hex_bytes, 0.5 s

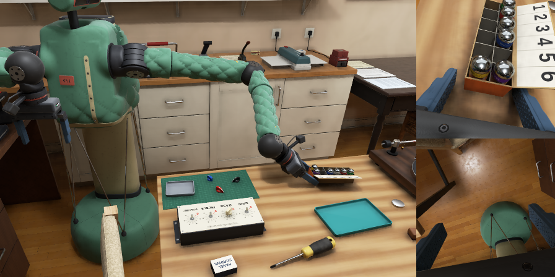R -470 427 752, 0 100 0, -100 0 -5, 110. L 389 660 897, 80 60 0, 0 0 -100, 75. Camera 677, 0 49 87, 100 0 0

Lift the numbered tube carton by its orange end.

800800800800800800000802802808800800800666
